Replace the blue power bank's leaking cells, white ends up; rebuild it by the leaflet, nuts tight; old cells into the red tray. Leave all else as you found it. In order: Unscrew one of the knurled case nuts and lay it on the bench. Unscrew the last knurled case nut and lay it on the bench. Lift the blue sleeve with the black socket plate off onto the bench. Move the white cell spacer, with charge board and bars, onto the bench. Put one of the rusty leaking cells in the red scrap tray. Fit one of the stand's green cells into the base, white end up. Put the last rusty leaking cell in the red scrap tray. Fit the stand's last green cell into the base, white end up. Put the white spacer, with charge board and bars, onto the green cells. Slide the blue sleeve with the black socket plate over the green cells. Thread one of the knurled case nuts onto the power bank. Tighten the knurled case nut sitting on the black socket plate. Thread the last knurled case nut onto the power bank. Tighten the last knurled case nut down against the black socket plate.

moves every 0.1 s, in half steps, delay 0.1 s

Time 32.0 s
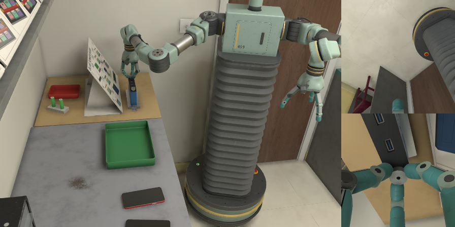C533 R449703652500600500414500551017t500484646i514509646m486507646e489653596 L634668523500600500401500515142t500582647i571459647m429459647e693619561

R503496501500354500500
R503496501500354500500
R503496501500354500500
R503496501500354500500e499444491
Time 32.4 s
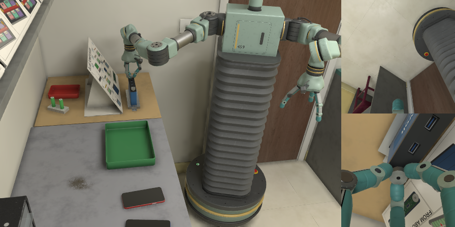C533 R449703652500600500404500471016t500484646i514509646m486507646e487645594 L634668523500600500401500515142t500582647i571459647m429459647e693619561

R503496501500354500500
R503496501500356500500i492491495m511497495
R503496501500356500500
R503496501500354500500
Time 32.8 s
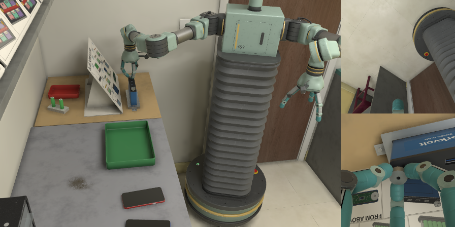C533 R449703652500600500456500410016t500484646i514508646m486507646e486635594 L634668523500600500401500515142t500582647i571459647m429459647e693620561

R503496501500354500500
R504496502500354500500e495444508
R504496502500354500500
R502496503500354500500
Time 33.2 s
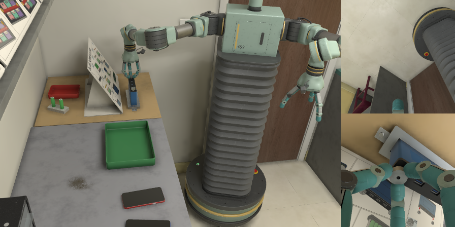C533 R449703652500600500536500407016t500484646i514508646m486507646e485626595 L634668523500600500401500515142t500582647i571459647m429459647e693620561

R502496503500354500500
R502496503500354500500
R504496502500354500500
R502496503498354501500
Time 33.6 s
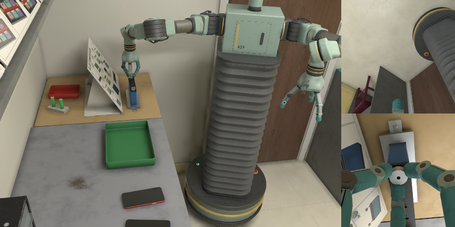C533 R449703652500600500593500463016t500484646i514508646m486508646e484617598 L634668523500600500401500515142t500582647i571459647m429459647e693620561

R502496503498354501500
R502496503500356500500
R504496502500354500500
R503496501500354500500
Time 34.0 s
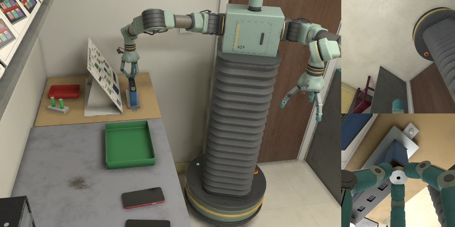C533 R449703652500600500590500543016t500484646i514508646m486508646e482609602 L634668523500600500401500515142t500582647i571459647m429459647e693620561

R501498502500354500500
R501498502500354500500e492442540
R501496502500380500500e491444546
R502496503498422501500
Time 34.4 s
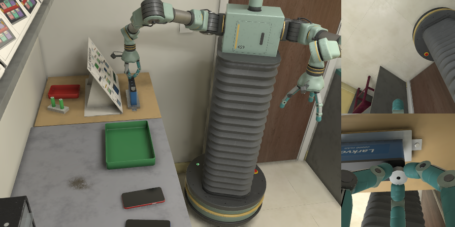C533 R449703652500600500529500596016t500484646i514508646m486508646e481601608 L634668523500600500401500515142t500582647i571459647m429459647e693620561

hold
Rt500506497i494493496m506498497
hold
hold
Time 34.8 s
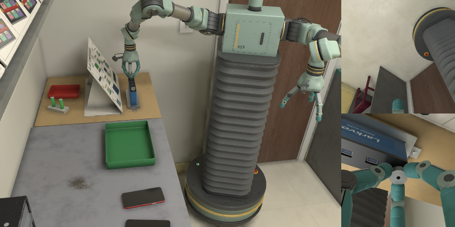C533 R449703652500600500496500600017t500484646i514508646m486508646e479595613 L634668523500600500401500515142t500582647i571459647m429459647e693620561

R503498501500514500500t500505498i495495498m505498498
R503498501500530500500t500502499i498498499m502499499
R503498501500568500500t500499500i501500500m499500500
R501496502500602500500t500498500i502501500m498501500
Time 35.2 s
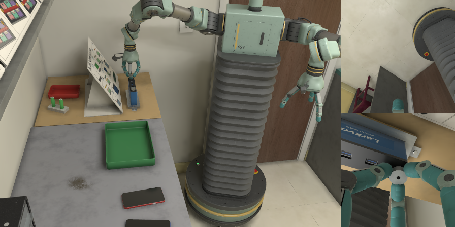C533 R449703652500600500502500600018t500483646i515508647m486508646e480596612 L634668523500600500401500515142t500582647i571459647m429459647e693620561

R501498502500628500500t500497500i503502500m497501500
R501498502500638500500t500496500i503503500m497501500
R504498502500640500500m497501500
R504496502500642500500
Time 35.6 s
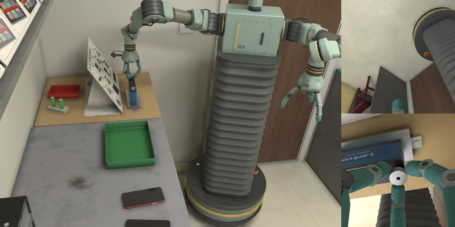C533 R449703652500600500560500580024t500480647i518509647m483509646e481602606 L634668523500600500401500515142t500582647i571459647m429459647e693620561

R504496502500642500500t500499500m499501500
R502496503500642500500i500501500m499501500
R501496502500642500500
R501498502500642500500
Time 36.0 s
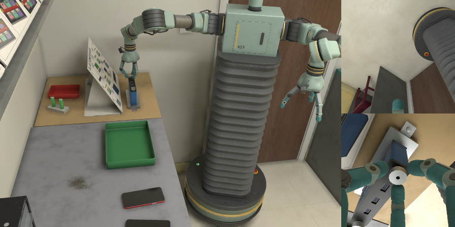C533 R449703652500600500599500512028t500478647i519510647m481510646e482611601 L634668523500600500401500515142t500582647i571459647m429459647e693620561

R503498501500642500500
R503498501500642500500
R504496502500642500500e512548481
R502496503500644500500
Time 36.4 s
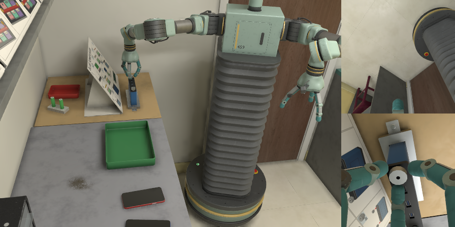C533 R449703652500600500577500437029t500478647i519511647m481511646e484620597 L634668523500600500401500515142t500582647i571459647m429459647e693620561

R502496503500644500500
R501498502501642502500
R503498501501642502500
R503498501500642500500
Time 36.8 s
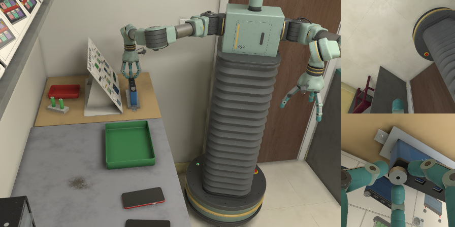C533 R449703652500600500507500400029t500478647i519511647m481511646e485628595 L634668523500600500401500515142t500582647i571459647m429459647e693620561

R504496502498642501500e510552494
R502496503498642501500
R502498503498642501500
R501498502500642500500
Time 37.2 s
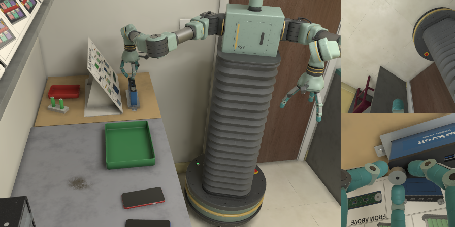C533 R449703652500600500433500426029t500478647i519511647m481511646e487637594 L634668523500600500401500515142t500582647i571459647m429459647e693620561

R501498502500642500500e510552501
R501498502500642500500
R504498502500644500500
R504496502500644500500
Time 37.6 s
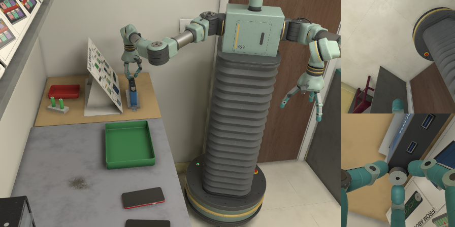C533 R449703652500600500400500497029t500478647i519511647m481511646e488646594 L634668523500600500401500515142t500582647i571459647m429459647e693620561

R502496503498642501500
R501496502498642501500
R501498502500642500500
R503498501500642500500
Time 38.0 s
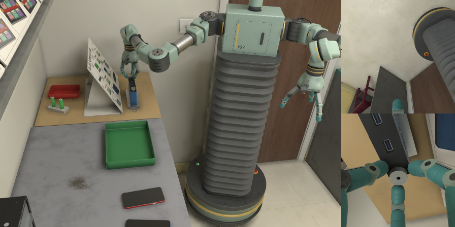C533 R449703652500600500429500570029t500478647i519511647m481511646e489655596 L634668523500600500401500515142t500582647i571459647m429459647e693620561

R504498502500642500500e510552515
R502496503501634502500
R502496503500598500500
hold
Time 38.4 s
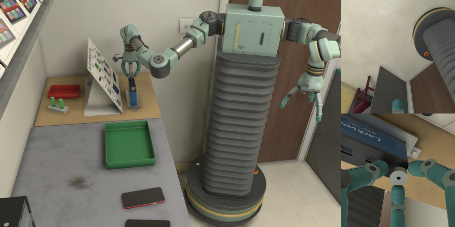C533 R449703652500600500500500600029t500478647i519511647m481511646e490664599 L634668523500600500401500515142t500582647i571459647m429459647e693620561

R501498502498520501500
hold
hold
R503496501500500500500
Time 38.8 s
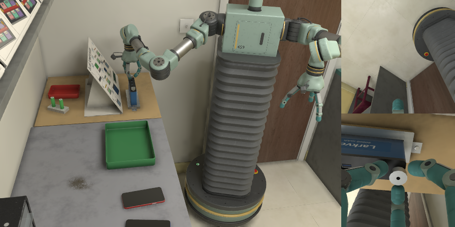C533 R449703652500600500524500597029t500478647i519511647m481511646e490666600 L634668523500600500401500515142t500582647i571459647m429459647e693620561

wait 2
Rt500505500i496497500m504498500
hold
Rt500505500i496497500
Rt500505500i495498500m504498500
Rt500505500i499500500m504498500
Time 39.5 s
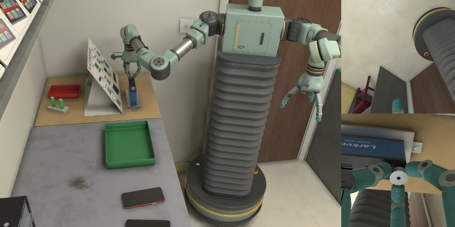C533 R449703652500600500524500597021t500483647i516509647m484509646e490666600 L634668523500600500401500515142t500582647i571459647m429459647e693620561

Rt500500499m501499500
Rt500503498i494497497m504498498
Rt500506497i490494495m508495496
Rm507496496
hold
R504496502500476500500
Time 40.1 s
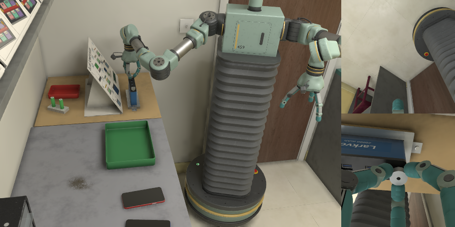C533 R449703652500600500524500597017t500485646i515508647m485508646e490666600 L634668523500600500401500515142t500582647i571459647m429459647e693620561

R504496502500432500500
R504496502500390500500i492496496
R502496503500366500500e499450477
R502496503500358500500t500506497i492495496m508496496
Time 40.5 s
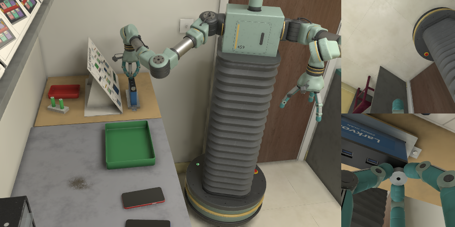C533 R449703652500600500485500599017t500485646i514508647m485508646e490663599 L634668523500600500401500515142t500582647i571459647m429459647e693620561

R502496503500356500500t500507497i491494496m510496496
R502496503500356500500t500508496i490493495m511496495
R502496503500356500500
R502496503500354500500
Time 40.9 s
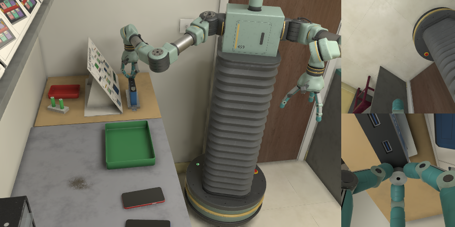C533 R449703652500600500418500557017t500485646i514508647m485508646e489654596 L634668523500600500401500515142t500582647i571459647m429459647e693619561

R502496503500354500500m511495494
R501496502500354500500e499440487
R501496502500356500500
R501496502500356500500
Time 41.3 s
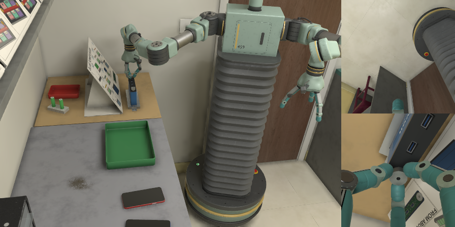C533 R449703652500600500402500479016t500485646i514508647m486508646e488645594 L634668523500600500401500515142t500582647i571459647m429459647e693620561

R501496502500354500500
R503496501500354500500
R503498501500354500500
R503498501500356500500
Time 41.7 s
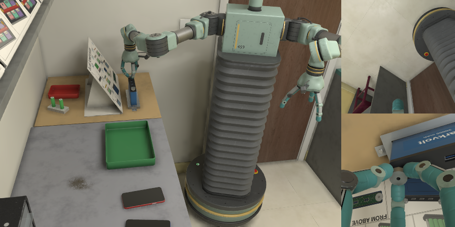C533 R449703652500600500449500414016t500485646i514508647m485508646e486635594 L634668523500600500401500515142t500582647i571459647m429459647e693620561

R503496501500356500500
R503496501500354500500
R503496501500354500500e495442510
R503496501500354500500
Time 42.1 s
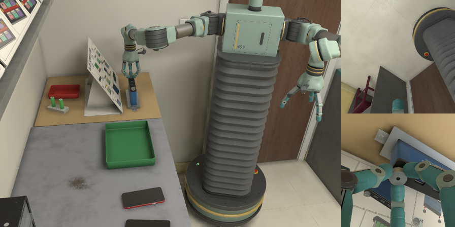C533 R449703652500600500528500404016t500484646i514507647m485508646e485627595 L634668523500600500401500515142t500582647i571459647m429459647e693620561

R503496501500354500500
R503496501500354500500
R503498501500354500500
R503498501500356500500
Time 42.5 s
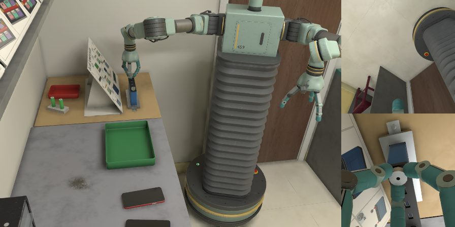C533 R449703652500600500590500456016t500484646i514507647m486508646e484618598 L634668523500600500401500515142t500582647i571459647m429459647e693620561

R503496501500356500500
R503496501500356500500
R504496502500354500500
R504498502500354500500e491444534
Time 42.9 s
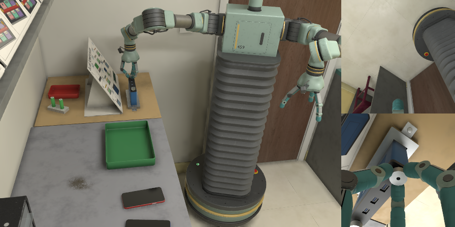C533 R449703652500600500594500535016t500485646i514507647m486508646e482609601 L634668523500600500401500515142t500582647i571459647m429459647e693620561

R504498502500354500500
R504496502500354500500
R502496503500354500500e491442549
R502498503500380500500e489442557
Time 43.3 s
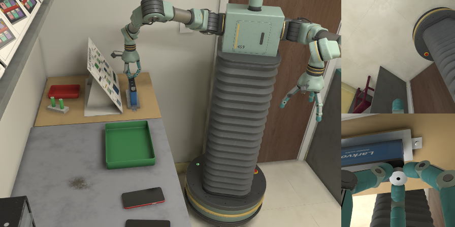C533 R449703652500600500537500593016t500485646i514507647m486508646e481600608 L634668523500600500401500515142t500582647i571459647m429459647e693619561

R502498503500424500500
hold
Rt500507497i491496495m508496496
Rt500506497i492497496m506497497
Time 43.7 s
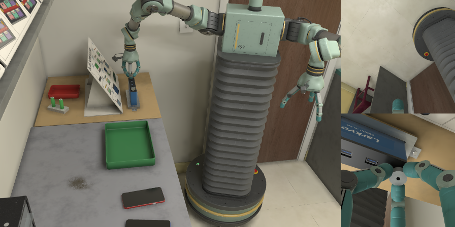C533 R449703652500600500495500600016t500484646i514507647m486508646e479592616 L634668523500600500401500515142t500582647i571459647m429459647e693620561

Rt500507497i491497496m507496497
R502496503500500500500t500506498i492497497m507496497
R502494503e501496502
R502492503t500506497i492496496e502490506
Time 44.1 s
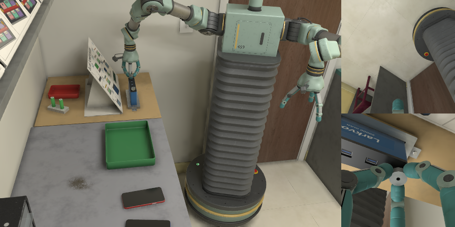C533 R449703652500600500495500600017t500484646i514508647m485508646e479592616 L634668523500600500401500515142t500582647i571459647m429459647e693620561

R504490502t500506497i493496496e502484511
R504488502e504484510
hold
hold
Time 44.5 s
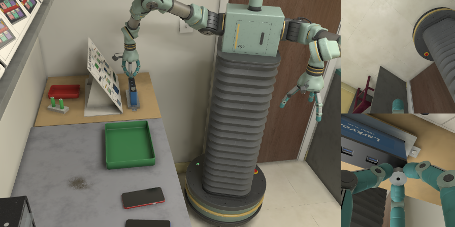C533 R449702652500600500495500600017t500484646i514508646m485508646e479590618 L634668523500600500401500515142t500582647i571459647m429459647e693619561

R501494502
hold
hold
hold
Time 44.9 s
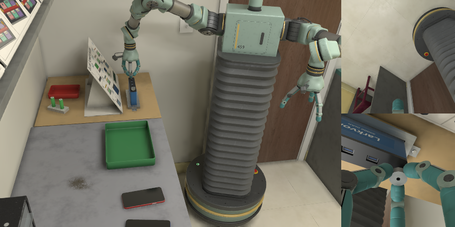C533 R449702652500600500495500600017t500485646i514508646m485508646e479589619 L634668523500600500401500515142t500582647i571459647m429459647e693620561

R504488502500506500500
R504480502500512500500
R507476507500522500500
R510476512500532500500
R517484523500540500500
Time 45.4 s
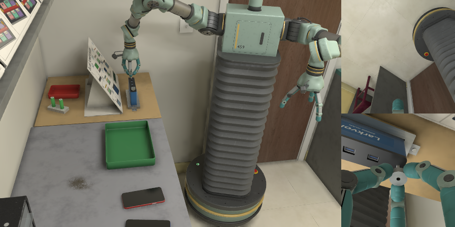C533 R449700652500600500500500600017t500485646i514508646m485508646e480588617 L634668523500600500401500515142t500582647i571459647m429459647e693620561

R525492532498544501500
R533504545497544499500
R540516555499546498500
R545522564499544498500
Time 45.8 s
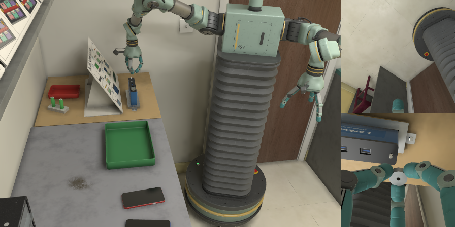C533 R453698656500600500523500597017t500485646i514508646m485508646e480588618 L634668523500600500401500515142t500582647i571459647m429459647e693620561

R547526567500546500500
R550528568500544500500
R549532566500544500500
R545544559500544500500
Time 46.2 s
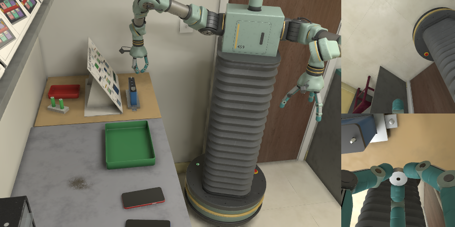C533 R460703667500600499548500588017t500485646i514508646m485508646e475591624 L634668523500600500401500515142t500582647i571459647m429459647e693620561

R537556550500546500500
R529574538500546500500
R520588528500544500500
R513588518500536500500
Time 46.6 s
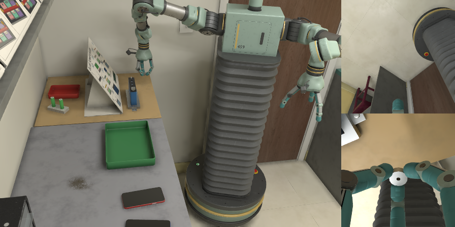C533 R466712675501600499568500573017t500485646i514508646m485508646e468599631 L634668523500600500401500515142t500582647i571459647m429459647e693620561

R509580511500528500500i493496497m509496496
R505560504500516500500t499507497i492495496m510496495
R504540502t499506498i493496497m509496496
Rm508496496
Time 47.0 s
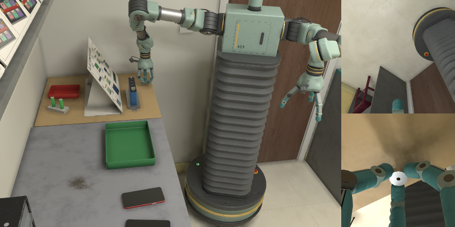C533 R467726677501600499580500560017t500485646i514508646m485508646e463610638 L634668523500600500401500515142t500582647i571459647m429459647e693620561

hold
R502500503
hold
hold
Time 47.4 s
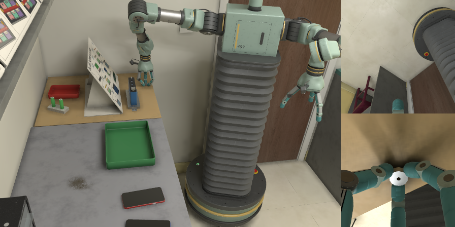C533 R467729677501600499581500559017t500485646i515508647m485509646e462612638 L634668523500600500401500515142t500582647i571459647m429459647e693620561

hold
Rt500503498i496498498m504498498
Rt500499500i500500501m501500500
Rt500498500i501501500m499501500
Rt500497500i503501500m498501500
Rt500496500i504502500m497502500
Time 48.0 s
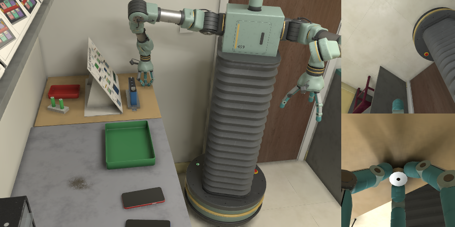C533 R467729677501600499581500559020t500483647i515508647m484509646e462612639 L634668523500600500401500515142t500582647i571459647m429459647e693620561

Rt500494500i506504500m494503500
Rt500495500i506504500m496502500
Ri506504500
Ri504503500
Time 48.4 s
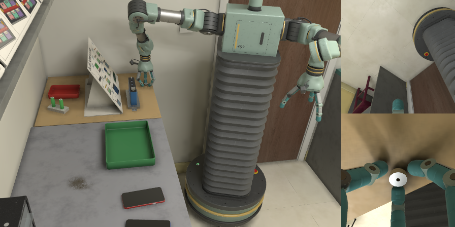C533 R467729677501600499581500559031t500477646i520511646m479512646e462612639 L634668523500600500401500515142t500582647i571459647m429459647e693620561

Rt500499500i502502500
Ri499500500
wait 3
R503486501500502500500
R503464501500506500500
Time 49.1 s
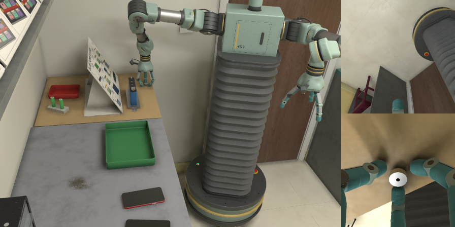C533 R467729677501600499581500559033t500476646i521512646m479512646e462612639 L634668523500600500401500515142t500582647i571459647m429459647e693620561

R502440499500526500500e518454477
R502422499500562500500e525440472
R501420494500586500500e528438470
R502428492500592500500
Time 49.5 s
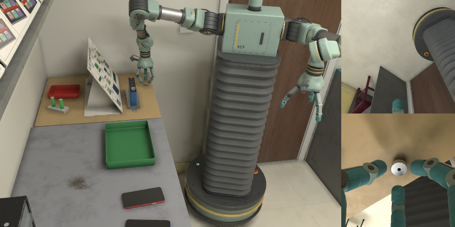C533 R467721677501600499588500548033t500476646i521512646m479512646e464607636 L634668523500600500401500515142t500582647i571459647m429459647e693620561

R501440490499584498500
R500446488499578498500
R499450487501574497500
R498454482502574499500
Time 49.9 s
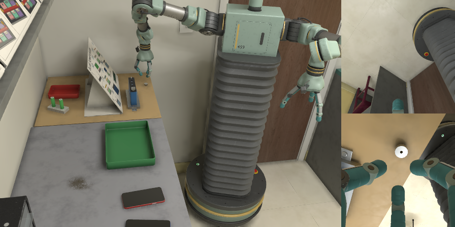C533 R467711675500600499600500500033t500476646i521512646m479512646e469599631 L634668523500600500401500515142t500582647i571459647m429459647e693620561

R499458479502574499500
R498460478500574500500
R497462473500574500500
R495466470500574500500e532490449
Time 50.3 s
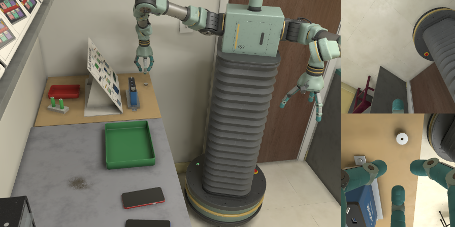C533 R466704672501600499592499460033t500476646i521512646m479512646e473595624 L634668523500600500401500515142t500582647i571459647m429459647e693620561

R494470464500574500500e534494445
R494472461500574500500e536496444
R493476459500574500500
R493478455499574498500
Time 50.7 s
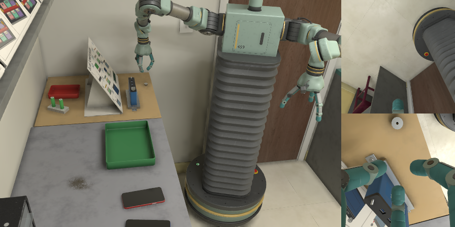C533 R465699666500600499567499426033t500476646i521512646m479512646e478594616 L634668523500600500401500515142t500582647i571459647m429459647e693620561

R493482452499574498500
R492482450500574500500
R492482450500574500500
R492482450500574500500
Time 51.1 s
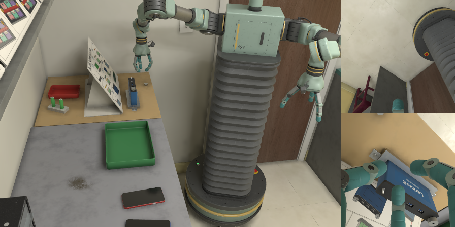C533 R463696658500600499531499405033t500476646i521512646m479512646e484596606 L634668523500600500401500515142t500582647i571459647m429459647e693620561

R492484450500574500500
R492484450500574500500
R492484450500574500500e545526448
R492482450500574500500e544524453
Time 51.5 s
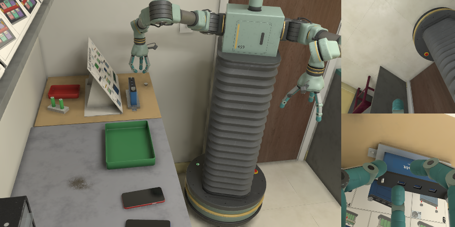C533 R462694649500600500489500401033t500476646i521512646m479512646e491600597 L634668523500600500401500515142t500582647i571459647m429459647e693620561

R492482450500576500500
R492482450500574500500
R489482441500588500500
R487478428500608500500
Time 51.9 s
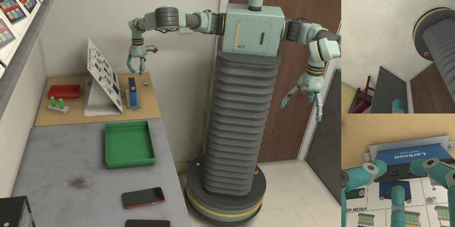C533 R460691641500600500449500414033t500476646i521512646m479512646e497605589 L634668523500600500401500515142t500582647i571459647m429459647e693619561

R484480418500630500500e558564449
R486488419500642500500e555574453
R489500431498648501500e545584462
R491512444498650501500e534592471
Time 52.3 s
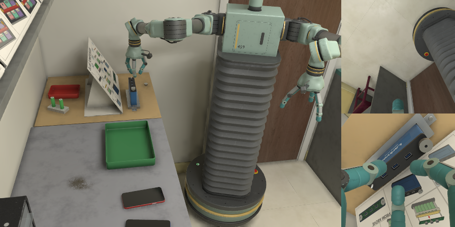C533 R457688628500600501407500463033t500476646i521512646m479512646e506614581 L634668523500600500401500515142t500582647i571459647m429459647e693620561

R492522458498650501500
R495534470498648501500
R497538481498634501500
R498538489498614501500e512590500
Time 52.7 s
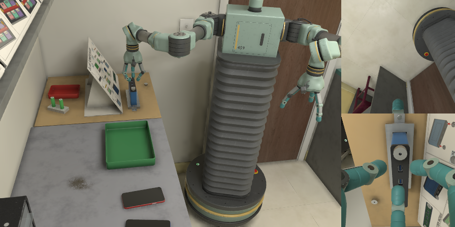C533 R456692620500600500411500545033t500476646i521512646m479512646e511630577 L634668523500600500401500515142t500582647i571459647m429459647e693620561

R501530497500582500500
R501516502500548500500
hold
hold
